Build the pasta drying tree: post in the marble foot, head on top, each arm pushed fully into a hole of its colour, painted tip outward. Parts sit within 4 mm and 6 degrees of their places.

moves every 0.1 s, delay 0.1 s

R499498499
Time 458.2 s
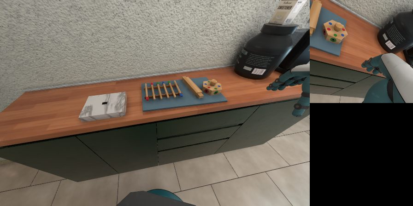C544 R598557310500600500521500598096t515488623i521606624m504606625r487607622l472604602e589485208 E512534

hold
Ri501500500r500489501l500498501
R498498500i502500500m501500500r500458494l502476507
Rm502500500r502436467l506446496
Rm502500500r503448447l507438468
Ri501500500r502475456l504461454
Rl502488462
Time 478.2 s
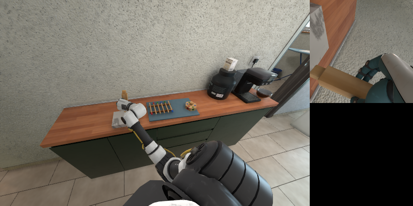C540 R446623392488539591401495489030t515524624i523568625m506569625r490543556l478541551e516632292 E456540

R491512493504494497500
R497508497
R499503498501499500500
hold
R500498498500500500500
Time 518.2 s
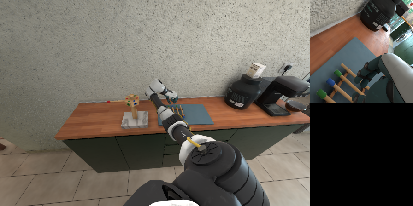C540 R537637412515599500598485516016t515531624i524562626m506562625r490540566l479539559e523604330 E456540

R526521494502509497500
R520520495502506498500
R512516496501504499500
R505509497
hold
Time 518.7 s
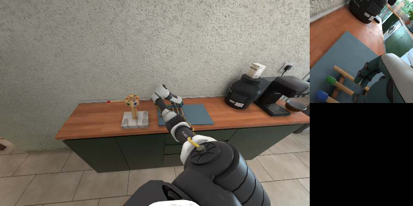C540 R548647410519598500598481503016t515531624i524562626m506562625r490540566l479539559e527606329 E456540

hold
hold
hold
R501502498
R502506498501500499500
R504513498
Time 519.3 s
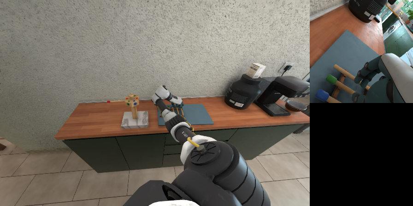C540 R548649410519598500598481503016t515531624i524562626m506562625r490540566l479539559e527606329 E456540

R504516498
R503514498
R502508498t500504500i500494500m500495500
R502503498
R501501498i500494500m500495500
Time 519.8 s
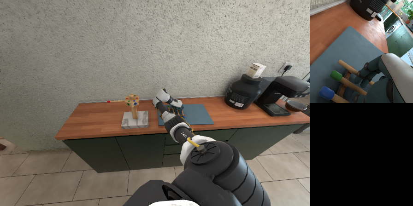C540 R550656410520598501598480503012t515533624i524559626m506560625r490540566l479539559e526606328 E456540

Rt500504501i500494500m500495500
Rt500499500i500499499m500495500
Rt500503499i499497499m500498499
Rt501510496i499495497m499497497r500501498l500501498
Rt502517494i498492497m499495496r500500497l501500497
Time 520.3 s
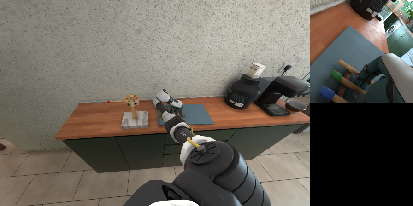C540 R550656410520598501598480503007t515534624i524556626m507556626r490540566l479539559e526606329 E456540

Rt502517494i498491497m499493497l501501497
R500497498m500493497r500500497l501501497
Rr500500497
R500497498l500500498
Rr500500497l500500498
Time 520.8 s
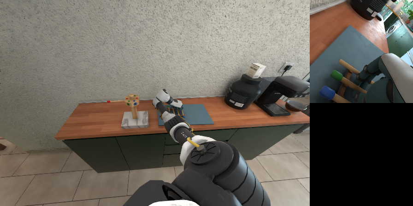C540 R550656410520598501598480503005t515536624i523555626m507556625r490540561l479540555e526606328 E456540

hold
Rr500501497l500501498
hold
R500494498
R500489497r500501499l500501498
R498480497500499501500
R494470498499496501500
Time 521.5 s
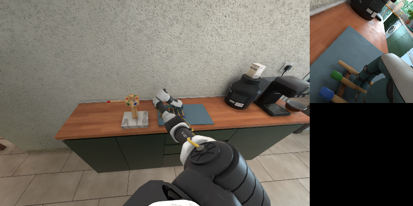C540 R550655410520598501598480503005t515535624i523555626m507556625r490541557l478541552e527607328 E456540

R485466496499490502500r499501499
R473470490497482503500
R464476484496475504500
R460480479496472504500
R461484475496472504500
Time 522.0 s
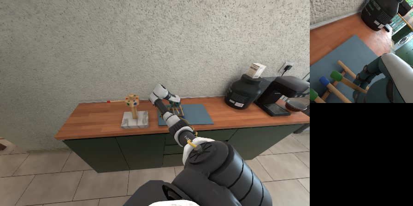C540 R540641407515599501595485526005t515535624i523555626m507556625r490542556l478542551e533612324 E456540

R462484474496471503500
R462484474497471502500
R460483474497471502500
R460483474498472502500
R459483472498471502500
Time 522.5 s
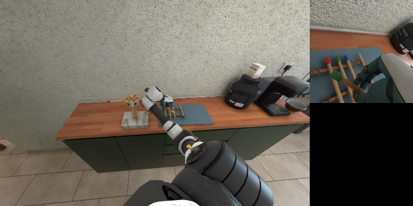C540 R520633395510599502571492570005t515535624i523555626m507556625r490542556l478542551e537620314 E456540

R457484470498471503500
R455485468498471503500
R455486465499471504500
R455486463499471504500
R456486462498472505500
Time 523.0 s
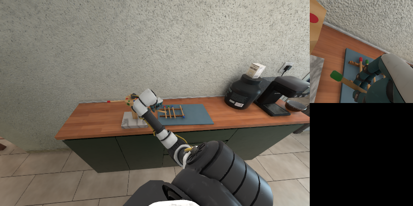C540 R498626380504600503528496596005t515535624i523555626m507556625r490542556l478542551e529627305 E456540

R456487462498472505500
R458487463498471505500
R460487465499471505500
R461487468500471505500
R462488472501471505500
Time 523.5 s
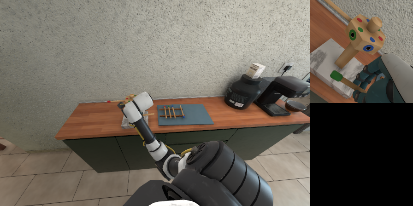C540 R476620362495600501478498597005t515535624i523555626m507556625r490542556l478542551e514631294 E456540

R463488478501471504500
R464488484502471502500
R464489491504472501500
R465489498505472501500
R468490502505473502500
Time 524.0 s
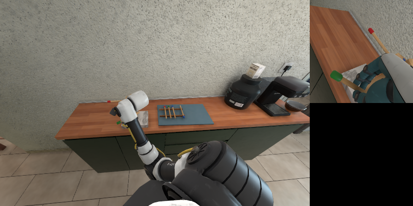C540 R456614352490600501430493571005t515535624i523555626m507556625r490542556l478542551e501628292 E456540

R474490505505477502500
R482491506504483502500
R491493508503489502500
R499496507502494501500
R502497506
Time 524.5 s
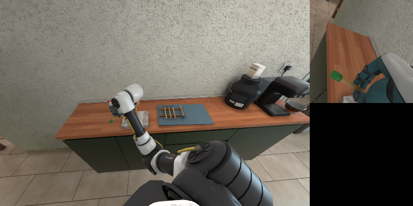C540 R446611355487599504412487545005t515536624i523555626m507556625r490542556l478542551e502625300 E456540

R501498503
hold
hold
hold
hold
hold
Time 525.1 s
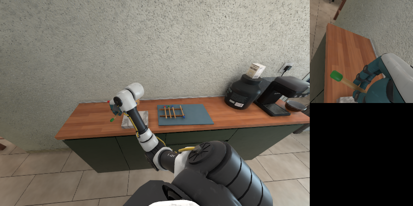C540 R446611357487599504411486543005t515535624i523555626m507556625r490542556l478542551e504624302 E456540

R501499499
hold
hold
hold
R500498502499500500500
R501498504
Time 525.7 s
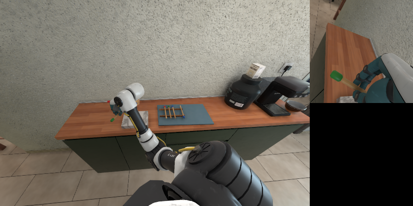C540 R446611357487599504411486543005t515535624i523555626m507556625r490542556l478542551e504624302 E456540

R502498505499500501500
R502499504
R502499504
R502498503
R502497504499500500500
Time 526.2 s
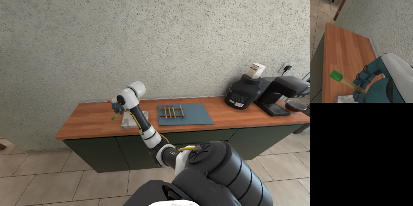C540 R447611361486599503411486544005t515535624i523555626m507556625r490542556l478542551e508623306 E456540

R503496505498500501500
R503496505498500501500
R504497505499500501500
Rt500515495r500501500
R502498502
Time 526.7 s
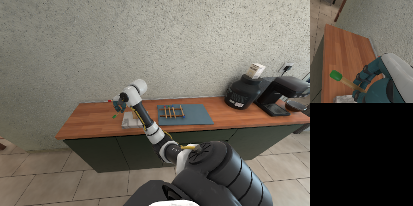C540 R449610363485599500411486543005t516536624i524555626m507556625r490542556l478542551e512622310 E456540

hold
hold
hold
R501498501499500500500
R502498501498500501500
R502498503
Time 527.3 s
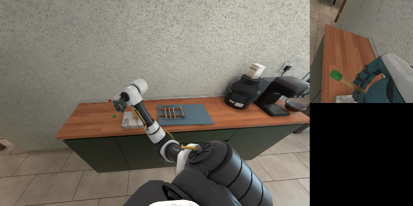C540 R449610364484599499411486544005t516536624i524555626m507555625r490543556l478542551e513622311 E456540

R503499505
R503499506
R504499506
R504499507
R504499507
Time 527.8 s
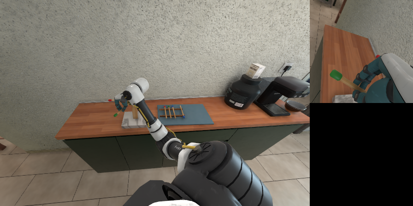C540 R450610366483599498411486544005t516536624i524555626m507555625r490543556l478542551e516620314 E456540

R503499507
R503499506
R503499506
R503499505t498515494
R503499504
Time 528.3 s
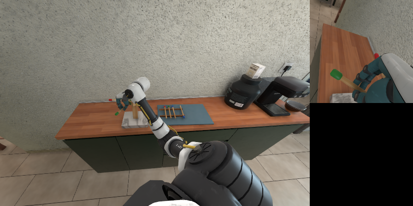C540 R451610369483599498411486544005t516536624i524556626m507555625r490543556l478542551e519619316 E456540

hold
R501499501
hold
hold
R501498500500499500500
R502498500499498500500
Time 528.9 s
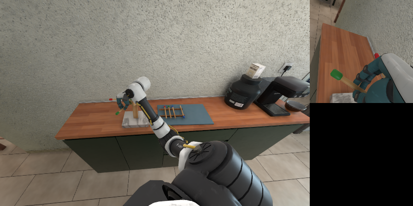C540 R452610369483599498411486544005t516536624i524555626m507555625r490543556l478542551e520619316 E456540

R503498501499497500500
R503498502
R503498503500499500500t498515495m499495498
R502499504
R502499504
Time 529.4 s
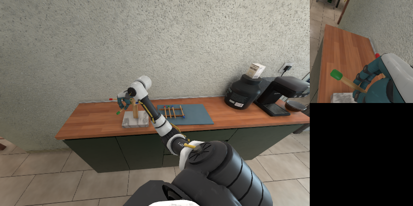C540 R453610370483598496410486541005t515536624i524556626m506555625r490543556l478542551e522618318 E456540

R501499502
hold
hold
R499500499501500499500
R497501496502500499500
R495502494503500498500
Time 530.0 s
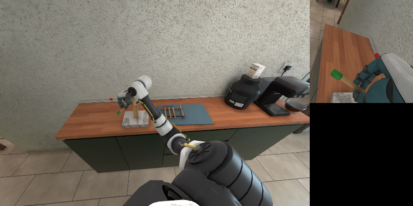C540 R453610370484599496410487541005t515536624i524556626m506555625r490543556l478542551e521618318 E456540

R494502492504500498500
R494501492503500498500
R495501492503499498500t499511496i499493497m500496498
Rt500504499i500498499m500498499
R498499497t500499500i500501500m500501500
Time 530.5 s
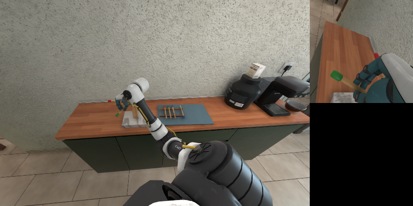C540 R451611367487599501409487540005t514536624i523555626m506556625r490543556l478542551e516620313 E456540

Rt500497500i500503500m500503500
Rt500496500i500504500m500504500
hold
Rt500499500i499505500m500503500r500499502l500499501
R500498498i500503500m500502500r500497503l500498504
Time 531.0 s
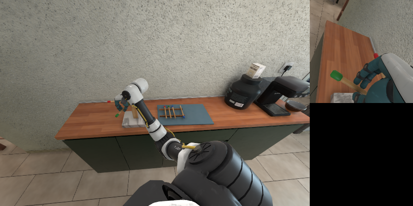C540 R450612367487599502409487540013t514531624i524560626m506560625r490543556l478542551e515620313 E456540

Rm500502500r500498506l501498506
Rr500499505l500500504
Rl501500502
Rr500500502l500500502
Rr500500502
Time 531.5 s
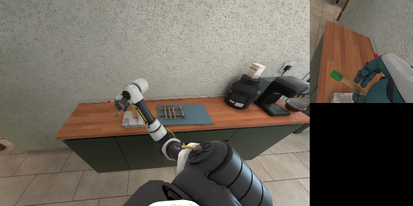C540 R450611367487599502409487540016t514532624i524562626m506562625r490541563l478540557e515620313 E456540

Rr500500502
R500495498r500500502l501500502
R501490498r500500502
R507482500500499499500
R516475502501497498500l500499501
R530474503501493496500
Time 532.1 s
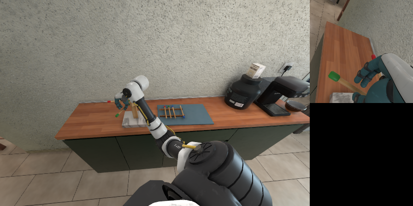C540 R452607367488599501409488539016t514532624i524562626m506562625r490541566l479540559e516619315 E456540

R545478502500489493500
R555491504499486490500
R557507508498486490500
R554520515497487491500
R550527522496489493500
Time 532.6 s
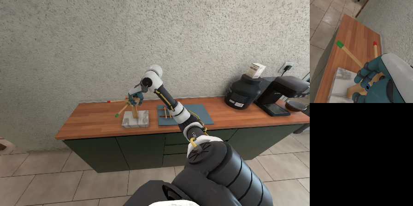C540 R476604371502600500402502519016t514532624i524562626m506562625r490540566l478539560e544605328 E456540

R545530528497491496500
R541531533498493498500
R539532537499494500500
R539534538500495501500
R539534537501496502500
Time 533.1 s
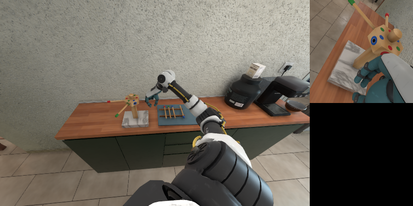C540 R501622389506600496400506504016t514532624i524562626m506562625r490540566l478539560e564593328 E456540

R539533535502496503500
R536531530502496503500
R531528522502497503500
R526527515502498502500
R521527509502498501500
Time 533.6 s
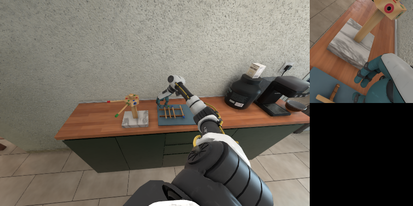C540 R517637402501600498400501499016t514532624i524562626m506562625r490540566l478539560e561593329 E456540

R516525505502499501500
R509519501
R503510499
R500503498
hold
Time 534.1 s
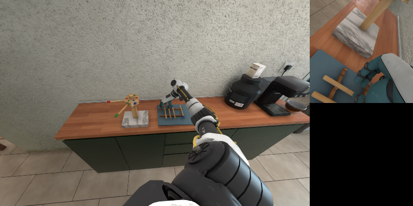C540 R522647405500600500400500498016t514532624i524562626m506562625r490540566l478539560e558595330 E456540

hold
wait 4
R500501499500499500500
R500506499
R499513498
R499518498
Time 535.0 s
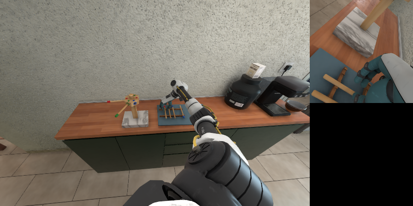C540 R523648405500600500400500497016t514532624i524562626m506562625r490540566l478539560e557595330 E456540

R499515498501499500500
R500509498t501503500i500493499m500495500
R500504498
R500501498t501503501i500494500m500495500
Rt500503501i500495500m500495500
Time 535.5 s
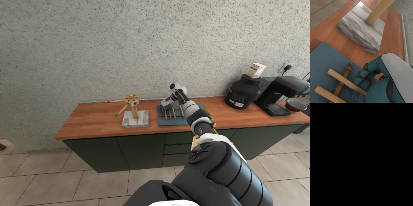C540 R523656405500600500400500496009t515534624i524557625m506558625r490540566l478539560e553597330 E456540

Rt500498500i500501500m500495500
Rt500502499i499498499m500499499
Rt501509497i499496498m500498498r500500499l501500499
Rt501516496i498492498m500495497r500500497l501500497
Rt502518494i498491497m499492496
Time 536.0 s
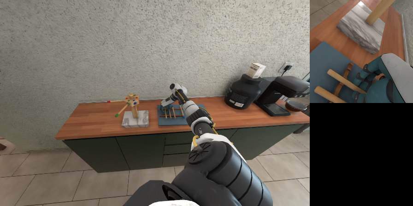C540 R523656405500600500400500496006t515535624i524556625m506556625r490540566l479539559e553597330 E456540

Rr500500497
R499493497i498490496r500500497l501501497
R499486498500501500500
R498474499500503499500r500500497
R496466500499506497500r500501497l500500498
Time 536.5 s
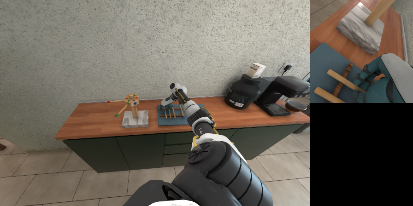C540 R523654405500600500400500497005t515536624i523555626m506556625r490540561l479540555e555597330 E456540

R490465501499512495500
R484468502499519494500r500501497l500500498
R479471501500523495500
R476473500501524496500
R475475499502525498500t501516494r500501499l500501499
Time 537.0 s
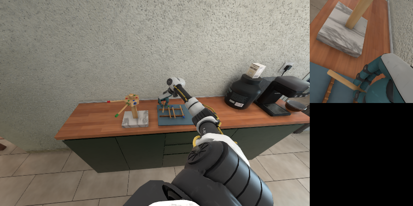C540 R516637406508600498403508525005t515536624i523555625m506556625r490541557l479540552e561595328 E456540

R476476497503525499500
R480477495504526499500
R482477493504527499500r499501499l500501499
R483477491504528500500
R484477488505529501500
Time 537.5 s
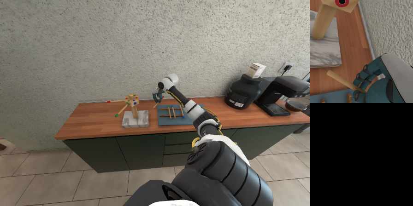C540 R506627405510599500421508561005t514536624i523555625m506556625r490542557l478541551e561598326 E456540

R486478486506529502500
R488480484507528502500
R489480484507528503500
R490480483508527505500
R490481484507524506500
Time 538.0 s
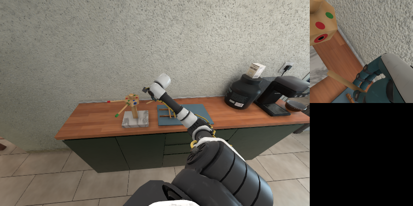C540 R500617399507600506461498592005t514536624i523555625m506556625r490543556l478542551e554608323 E456540

R491483486506520506500
R490488490504514504500
R489493493502508502500
R490496496
R493498498
